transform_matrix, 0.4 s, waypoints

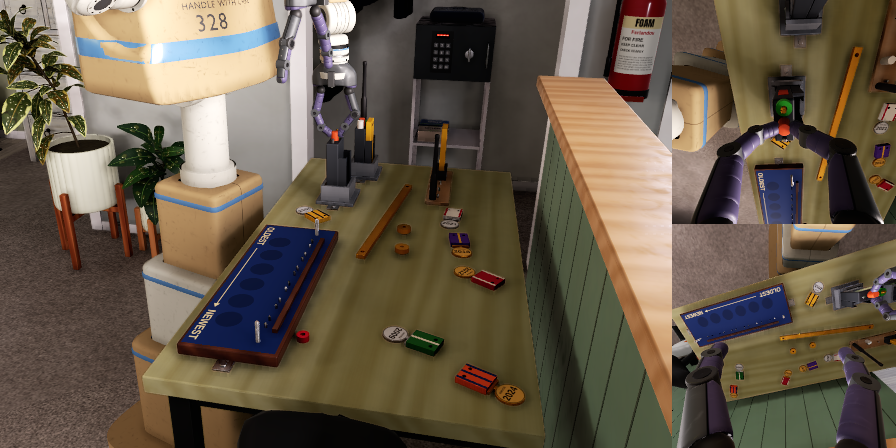R 341 -109 333, 0 0 -100, 0 100 0, 126, tips 0 -74 146, 0 74 147. L 272 111 155, 1 1 -100, 95 31 1, 8, tips 0 13 145, 0 -12 145. Base. Camera 920 -1023 533, -45 79 -42, 87 50 1
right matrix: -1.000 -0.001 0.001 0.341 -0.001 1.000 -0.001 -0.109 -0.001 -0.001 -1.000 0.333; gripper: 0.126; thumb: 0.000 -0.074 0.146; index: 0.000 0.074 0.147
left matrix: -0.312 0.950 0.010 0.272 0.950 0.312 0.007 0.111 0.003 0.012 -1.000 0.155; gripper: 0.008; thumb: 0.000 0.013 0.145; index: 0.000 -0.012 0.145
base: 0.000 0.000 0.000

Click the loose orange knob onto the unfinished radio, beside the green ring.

right matrix: -1.000 -0.001 0.000 0.341 -0.001 1.000 -0.001 -0.109 0.000 -0.001 -1.000 0.333
left matrix: -0.312 0.950 0.011 0.272 0.950 0.312 0.007 0.112 0.003 0.013 -1.000 0.151; gripper: 0.004; thumb: 0.000 0.014 0.145
